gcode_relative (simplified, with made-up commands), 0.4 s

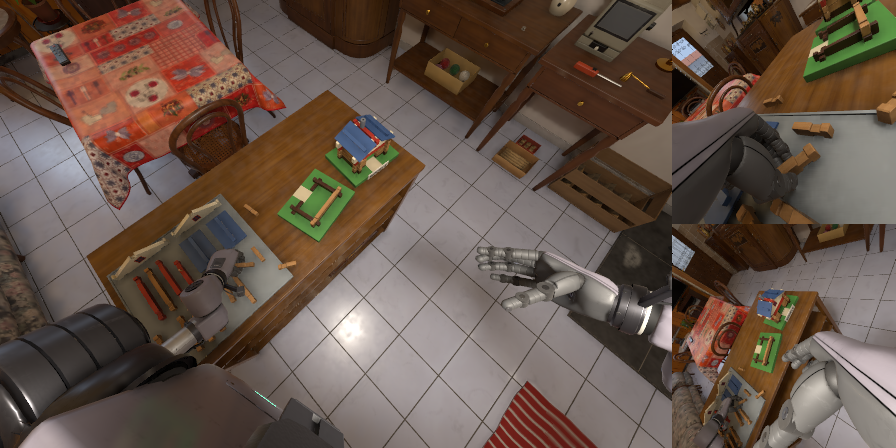R 399 -174 427, -50 80 -33, 77 24 -59, 96, tips 15 -12 123, 26 105 124, 5 106 125, -16 106 122, -40 102 103. L 192 392 29, 6 4 -100, -85 -53 -7, 9, tips 15 -33 124, 21 -58 125, 5 -57 125, -11 -40 65, -27 -38 58. Base. Head 30 69. Camera 209 28 837, 32 18 -93, 50 -87 0

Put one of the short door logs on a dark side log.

T2 G91 G1 X56.8 Y-7.7 Z38.3 A0.0 B0.0 C6.0 S0.0
T2 M100 (thumb) 1.1 -8.5 -4.5
T2 M100 (index) -0.5 5.1 -2.2
T2 M100 (middle) 0.0 4.1 -2.3
T2 M100 (ring) -0.1 -0.1 -3.7
T2 M100 (little) 0.0 0.0 -1.9
